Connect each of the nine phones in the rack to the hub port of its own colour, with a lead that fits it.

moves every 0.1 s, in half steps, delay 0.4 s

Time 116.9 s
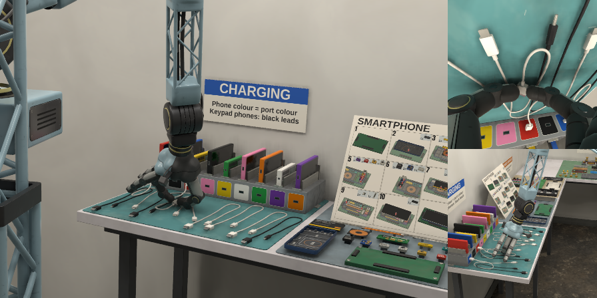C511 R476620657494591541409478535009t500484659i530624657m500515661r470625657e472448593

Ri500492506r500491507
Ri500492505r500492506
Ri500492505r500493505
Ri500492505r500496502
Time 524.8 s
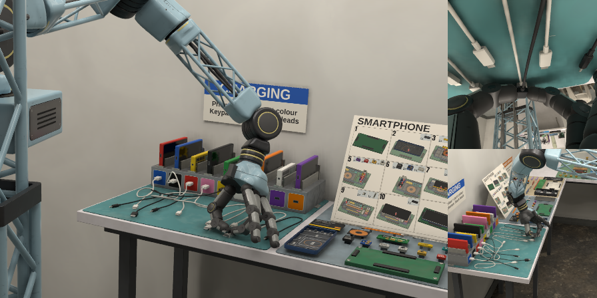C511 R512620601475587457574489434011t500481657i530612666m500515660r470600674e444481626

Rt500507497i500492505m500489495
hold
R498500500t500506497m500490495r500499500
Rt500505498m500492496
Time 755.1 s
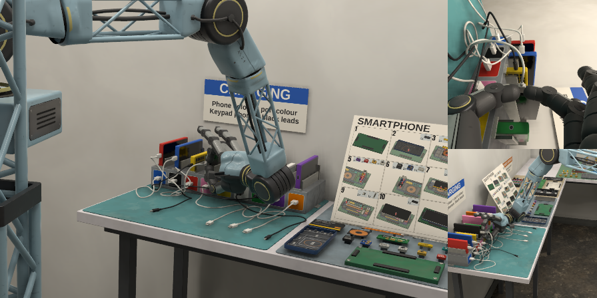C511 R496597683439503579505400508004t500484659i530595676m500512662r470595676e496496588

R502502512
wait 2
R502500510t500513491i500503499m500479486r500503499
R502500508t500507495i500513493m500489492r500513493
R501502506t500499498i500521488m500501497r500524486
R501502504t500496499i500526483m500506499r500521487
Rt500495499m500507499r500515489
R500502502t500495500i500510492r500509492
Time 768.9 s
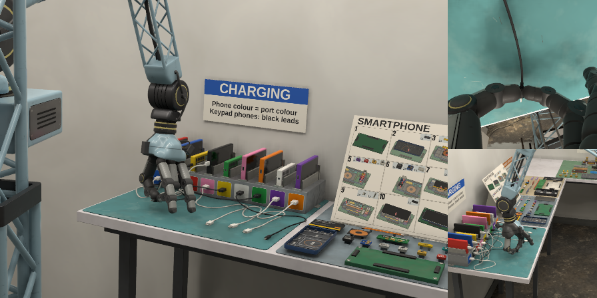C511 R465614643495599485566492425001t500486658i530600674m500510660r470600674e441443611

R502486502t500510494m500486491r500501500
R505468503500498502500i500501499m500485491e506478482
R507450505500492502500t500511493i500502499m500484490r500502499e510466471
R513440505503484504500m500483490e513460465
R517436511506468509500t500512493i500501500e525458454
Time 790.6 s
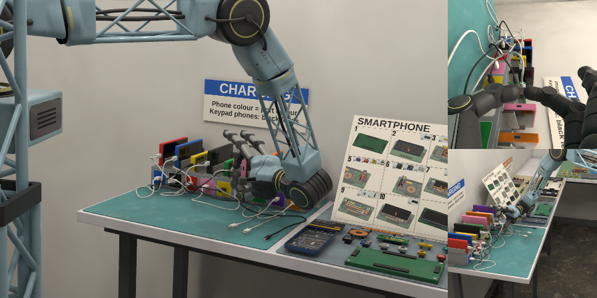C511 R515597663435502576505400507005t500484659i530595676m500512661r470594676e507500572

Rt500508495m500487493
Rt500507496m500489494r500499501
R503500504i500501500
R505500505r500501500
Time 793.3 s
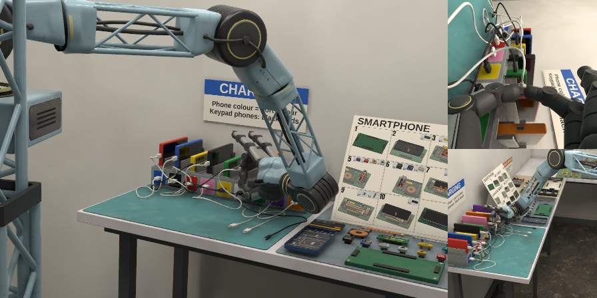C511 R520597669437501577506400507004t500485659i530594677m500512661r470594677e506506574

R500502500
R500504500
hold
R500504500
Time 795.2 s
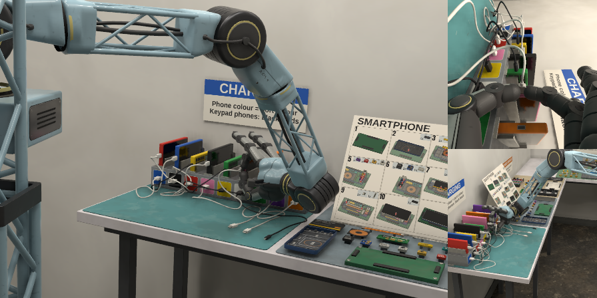C511 R520598670437502577505400507004t500485660i530594677m500512661r470594677e506506574

R501500506
R499500506
R500500508
hold
R500500508
R500502510
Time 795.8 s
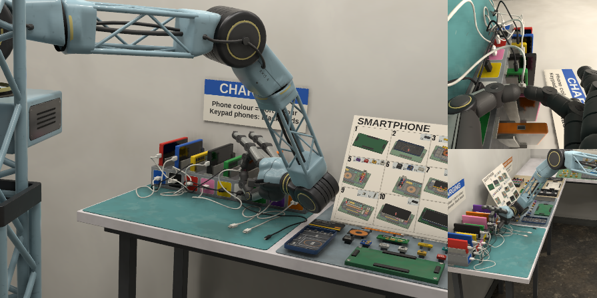C511 R520598670437502577505400507004t500485660i530594677m500512661r470594677e506506575

hold
hold
R500500510
hold
R501500512
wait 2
R502502512
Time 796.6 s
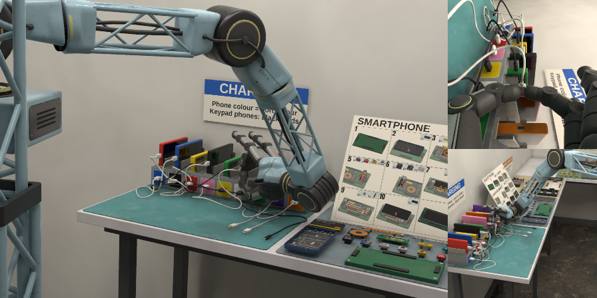C511 R520598671437503578505400508004t500485660i530594677m500512661r470594677e506506575

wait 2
R502500510t500513491i500503498m500479487r500503498
R502500508t500506494i500515492m500489492r500515492
R501502506t500498498i500520488m500501498r500524486
R501502504t500495499i500521487m500506499r500521486
Rt500495499i500517487r500516489
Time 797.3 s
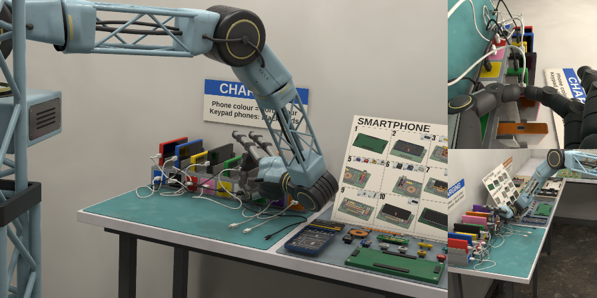C511 R520598671437503578506401508004t500485660i530594677m500512661r470594677e506506575

R500502502i500512491m500505500r500510492
R500504498t500495500m500502500
R497506496
R493506495508502498500t500496500
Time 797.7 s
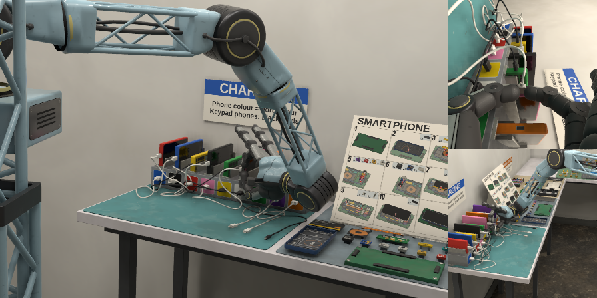C511 R520597671437503578506400508008t500483658i530616664m500515660r470616664e506505575

R489504494508508498500
R487504497510512498500
R485504499510514498500
R487502499506510499500t500500501
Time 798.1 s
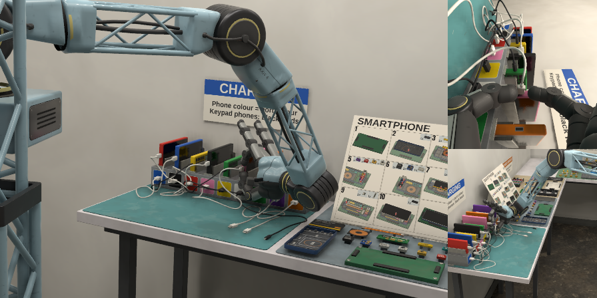C511 R519597671437502578505400507014t500480657i530625657m500518660r470625657e506505575

R492498500502506500500t500502500
R494498501
Rt500502500
R500500500502500500500
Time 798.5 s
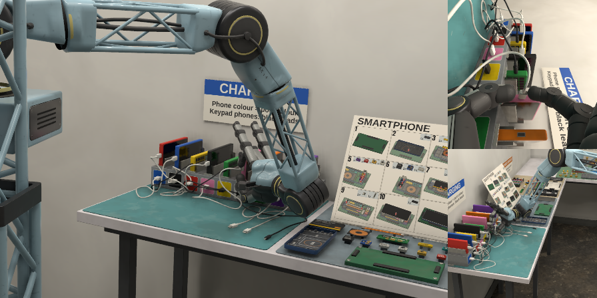C511 R517598670445498583504400500017t500478657i530625657m500518660r470625657e507502572

R500500500
R500500500500500500500
hold
Rt500501500m500498500
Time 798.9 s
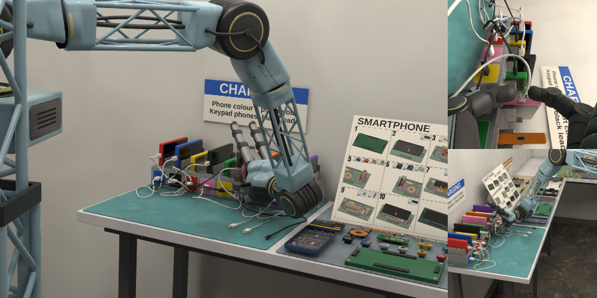C511 R516598670446498584504400500015t500479658i530625657m500518660r470625657e507502572

R500496498t500504500m500495500
R500494498e503496495
R502494498t500504500m500496500e504496491
R502496500t500501499m500497498
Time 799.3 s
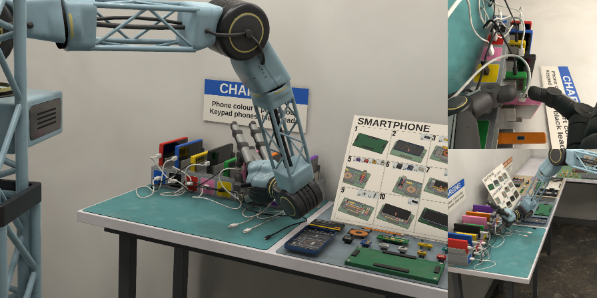C511 R516598670446497584504400499015t500480658i530625657m500518660r470625657e507502572

Rt500505497i500497503m500491495r500497503
Rt500506496i500493506m500490494r500492507
R500500500t500504498i500492506m500494497r500491508
R501500504i500492506m500495498r500491507
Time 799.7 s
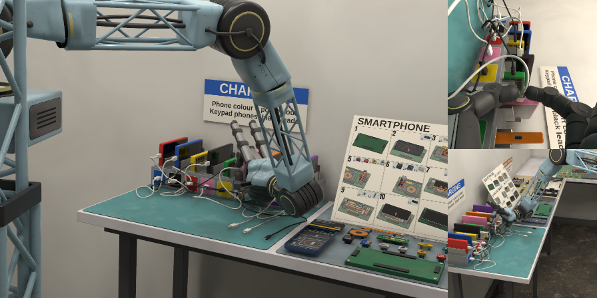C511 R516597670446498584504400499007t500483658i530625657m500513660r470625657e508501571

R501502506i500492506r500491507
R504502509i500492505r500492505
R505502513t500504499i500492505m500494498r500493505
R505500515t500505498i500492505m500493497
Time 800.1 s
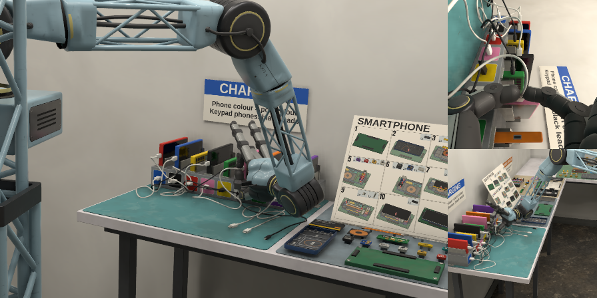C511 R517597670446498584504400499003t500484657i530619662m500510658r470619662e508501571

R506498517i500492505r500495503
R506498519t500506498i500492505m500492497r500499500
R508498521i500492504
R509498523r500498501
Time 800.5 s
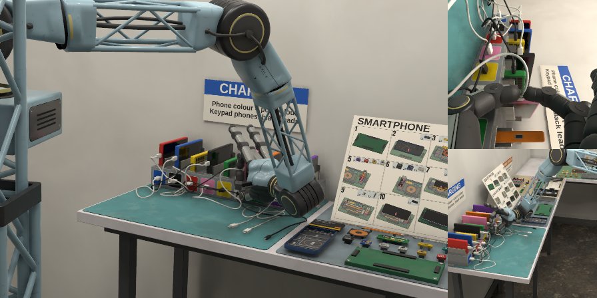C511 R517597671446498584504400500003t500484657i530608669m500510658r470608670e507502572

R509496523t500503499i500498500m500496500
Rt500502500i500506497m500497501r500499500
Rt500503499i500509495m500496500r500503498
Rt500504499i500509495r500504497
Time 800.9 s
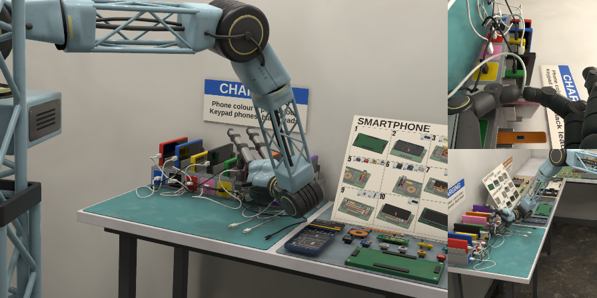C511 R517598671447498585504400500003t500484657i530599675m500510657r470606671e507503572

Rt500506498i500506497m500492497r500504498
Rm500491496
Rr500501499
R501500506t500504498i500504497m500494497r500504497
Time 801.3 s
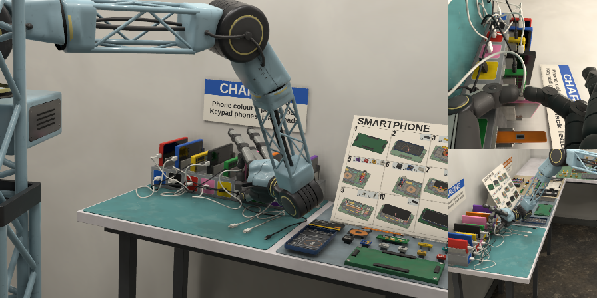C511 R518597673447497585504400499007t500483657i530603672m500513660r470605671e507503572

R500498502t500501500i500511492m500500499r500511492
R498498500t500498500i500514489m500504500r500515488
R498498498t500497500i500513490m500504500r500513490
R497500496t500497500m500504500
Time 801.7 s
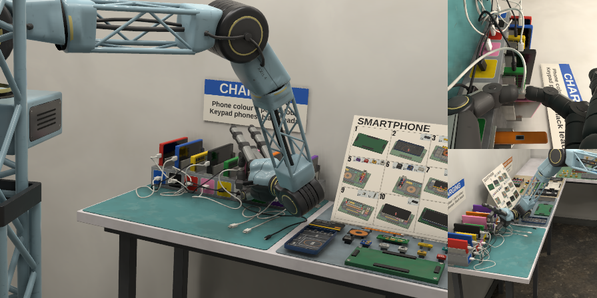C511 R518597673447498585504400500007t500483657i530608669m500513660r470608670e507503573

R497500495m500502500
hold
R499498496
R502500491
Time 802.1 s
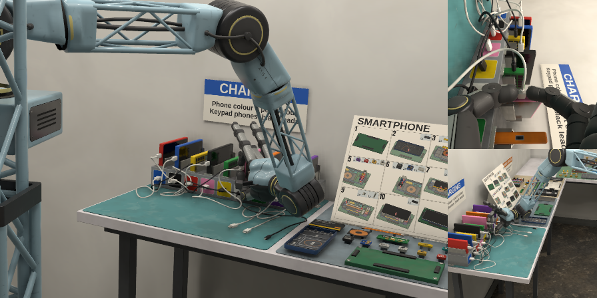C511 R518597673447498585504400500013t500480658i530623658m500517660r470624658e507503572

R509500484t500501500
R515500472
R519500463
R521500463
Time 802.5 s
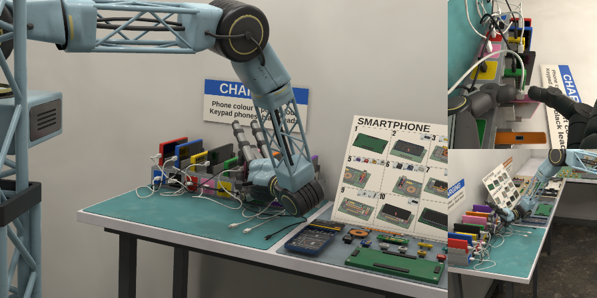C511 R517597672446498584504400499016t500479658i530625657m500518660r470625657e507503572

R518500470
R509500484
hold
R500500500
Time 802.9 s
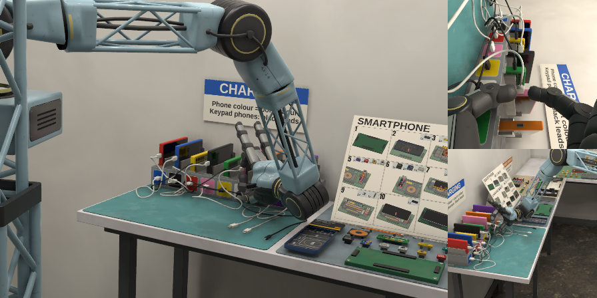C511 R521598666447498584504400499015t500480658i530625657m500518660r470625657e509502568

hold
R500500498t500499500
R499498486
R500496471
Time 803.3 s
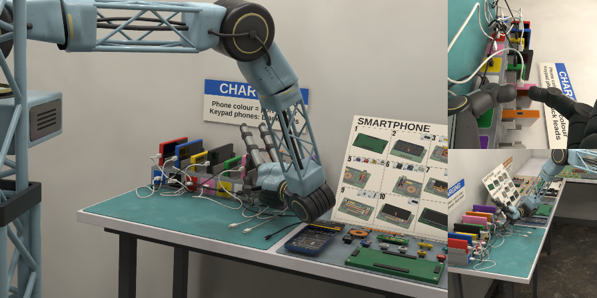C511 R523598663446497584504400499015t500480658i530625657m500518660r470625657e510502567

R502490453494500493500
R502484440487500486500e504430479
R501474438479498478500e498398472
R499472439471496471500e486382482
R502474440467496468500
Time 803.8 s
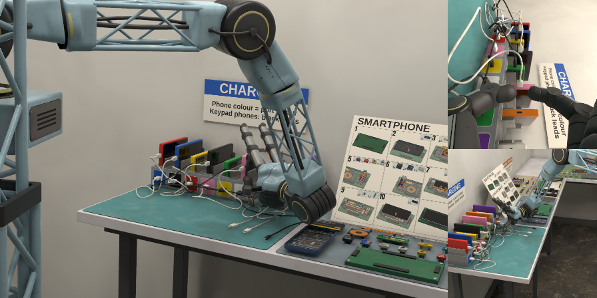C511 R523597658447498584503400500016t500479658i530625657m500518660r470625657e510498565

R500476441464496465500
R498480441461494461500
R498484441459492460500
R498492443456490456500
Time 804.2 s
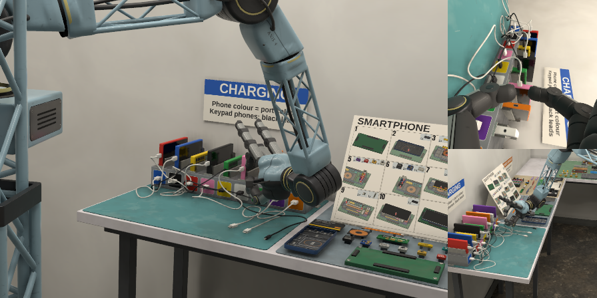C511 R523593646448517583489402514016t500479658i530625657m500518660r470625657e509481561

R498502443452490457500
R499512447450488457500
R499522449451488459500
R498532453453488461500e418464566
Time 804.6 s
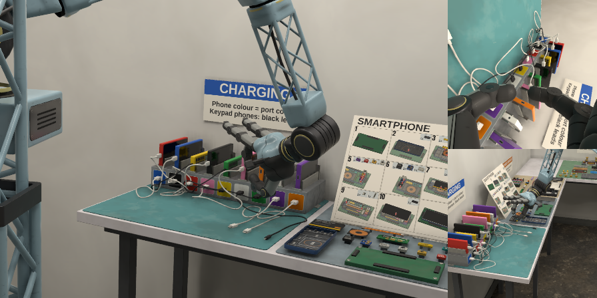C511 R523590631457557570459418541016t500479658i530625657m500518660r470625657e493450568

R497542458453488463500e422486574
R498548462456488464500
R496552472461488471500
R498552482469492478500
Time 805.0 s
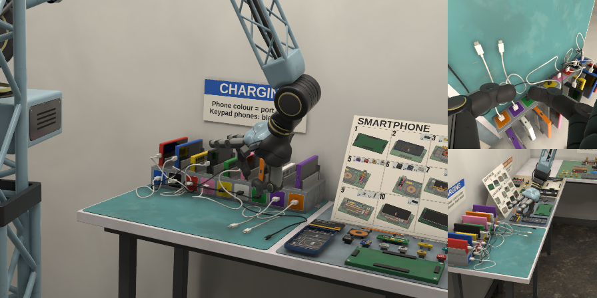C511 R523593620472584546438447558016t500479658i530625657m500518660r470625657e480439577

R500544490481496486500
R499534494491498494500
hold
R498506500
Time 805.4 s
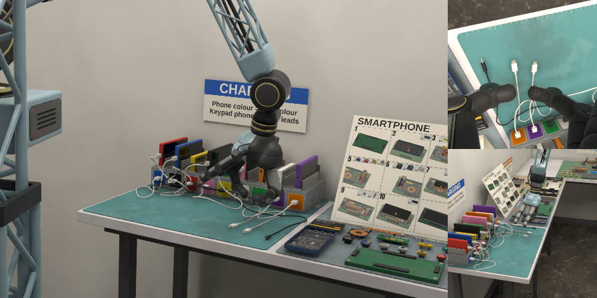C511 R523603611491598516424482563016t500479658i530625657m500518660r470625657e466439592

hold
R500500500
R502502500500498500500
R499506504500492500500
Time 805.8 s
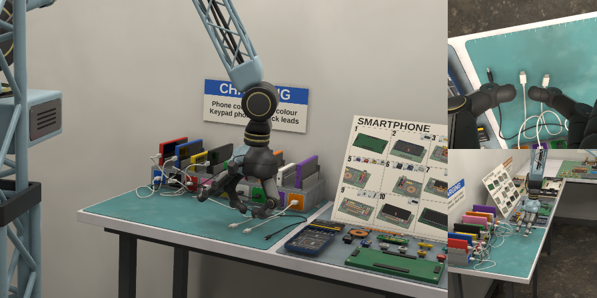C511 R523610609496600507422493563016t500479658i530625657m500518660r470625657e462445599

R498514509500488500500
R498524509500482498500
R500532508500480498500
R499534504500488500500e520522500
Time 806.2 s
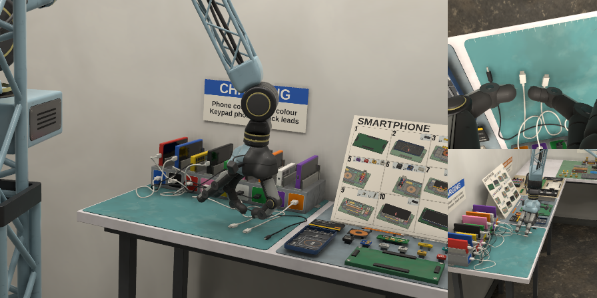C511 R523611609496600507421493561016t500479658i530625657m500518660r470625657e462446600

R498532502e522520497
R500526500e516518499
R500518500
R500508500
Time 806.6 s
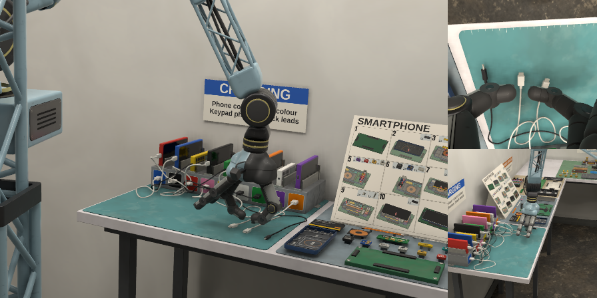C511 R523616611496600506414494551016t500479658i530625657m500518660r470625657e465450601

hold
hold
R498504500t500502501m500498501
Rt500505501m500495501
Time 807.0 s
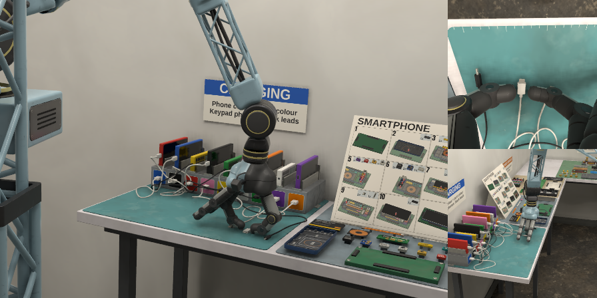C511 R523621611496600506414493551016t500479657i530625657m500518660r470625657e468453601

R498504500m500495500
Rm500494500
Rt500503501m500494500
Rt500499500m500498499
Rt500501499i500497502m500496497r500497502
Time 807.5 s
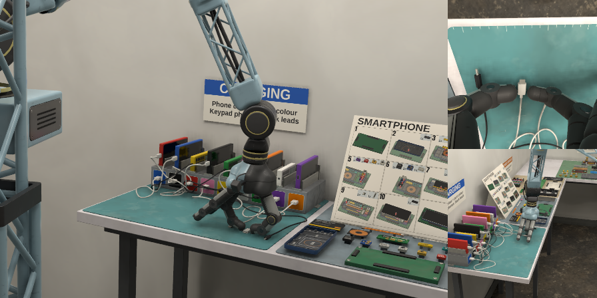C511 R523621611496600506414494551011t500482657i530625657m500516661r470625657e468453601

Ri500495504r500495504
Rt500503499i500495504m500495497r500495504
Ri500493506m500495498r500493506
Ri500493505r500493505
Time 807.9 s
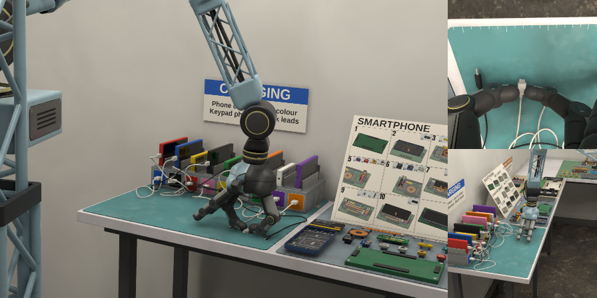C511 R523622611496600506414494551006t500483657i530624658m500512660r470624658e468453601

Ri500494504r500494505
hold
Ri500498501r500498501
Rr500500499
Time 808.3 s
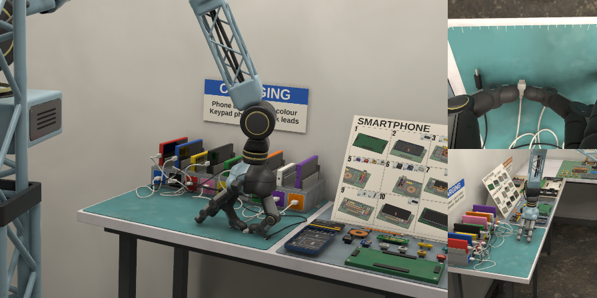C511 R523622611496600506414494551006t500483657i530616664m500512660r470616664e468453601

R498498500r500500499
R498490500r500499500
R498478498
R495468497t500504498i500499501m500494497r500498502
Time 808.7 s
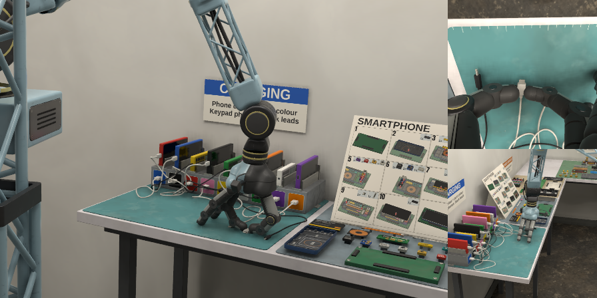C511 R523622611496600506414494551006t500483657i530612666m500512660r470612667e468453601

R486468491500496500500i500497503r500497502
R476474483500490500500t500505498i500495503m500493497r500496503
R472492481500488500500i500494504m500492496r500494504
R472512481500490500500t500506497i500495503m500491495r500494504
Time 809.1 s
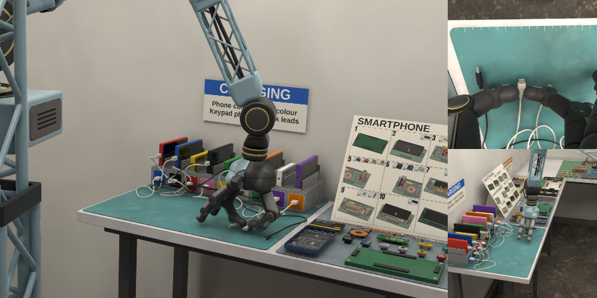C511 R522617611496600507414493551005t500483657i530612666m500512660r470612667e466450600

R481526488t500507497i500495503m500490495r500494504
R491528494t500507496i500494503m500489494r500494503
R496524499i500494503m500488494r500495503
R498518500t500508496i500494503r500495502
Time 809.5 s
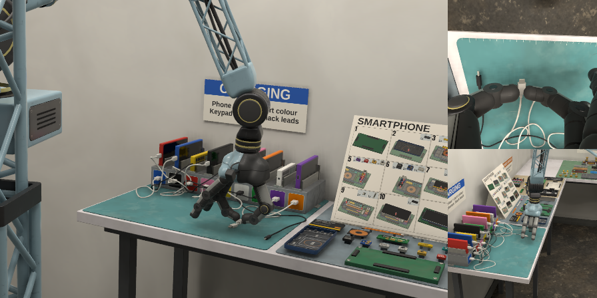C511 R516616607496600506411493544005t500484658i530606670m500512660r470606671e465445597

Ri500495503m500488493r500495502
hold
hold
Rt500504498i500497501m500494497r500499501
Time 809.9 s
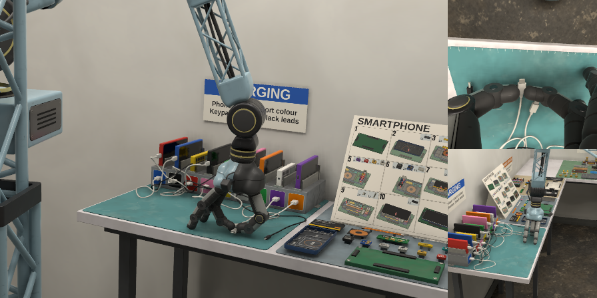C511 R515620607495600506410493544005t500484658i530601673m500512661r470600674e467448597

Rt500500499i500500499m500499500r500501500
Rt500499500m500501500
hold
Rt500498500i500499501m500502500
Rm500502500
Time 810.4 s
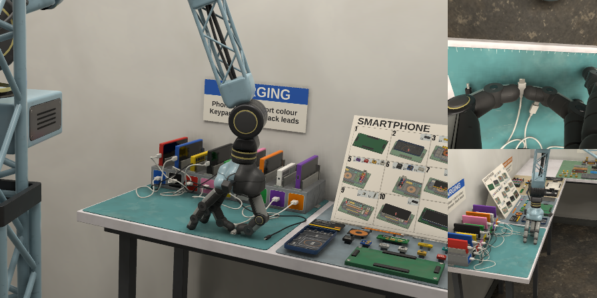C511 R515621606494600507410492544005t500484658i530601673m500512661r470598675e468449597

Rt500495500m500506500r500501499
Rt500496500i500507496r500507496
Rt500498500i500514492m500504499r500521486
Ri500516490r500521486
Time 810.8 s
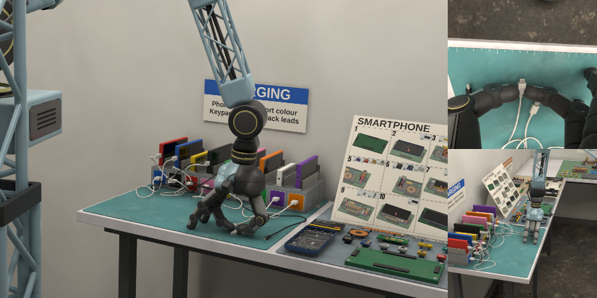C511 R515621606495600507411492544007t500483658i530602672m500513661r470599674e468448597

R500502500i500517487r500515489
Ri500510491r500508494
Rr500505496
hold
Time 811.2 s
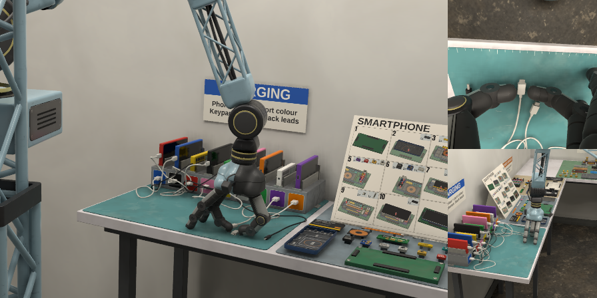C511 R515621606495600507410493544016t500479658i530612667m500518660r470612667e468449597

R500496500e501496496
R500488500i500501500e499490494
R500478498e491484496
R500470500e485478497
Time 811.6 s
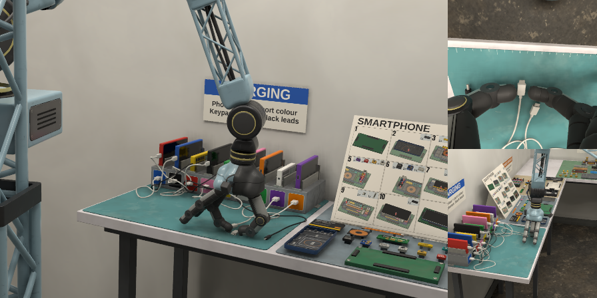C511 R515621606496600506410493544016t500479658i530624657m500519660r470624658e468449598

R500462500e479474498
R500458500e477472497
R498468500e481480498
Re492492500
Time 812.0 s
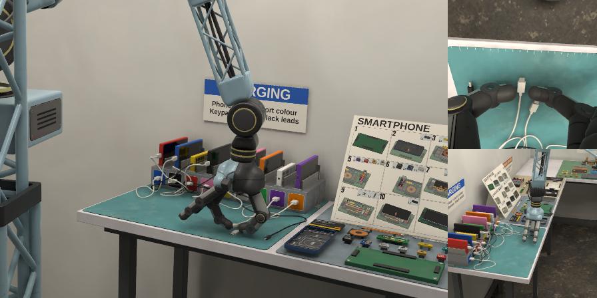C511 R515618606496600506410493544016t500479658i530626656m500519660r470625657e466445596

R500498500
hold
hold
R500500500499508494500t500501500m500499500
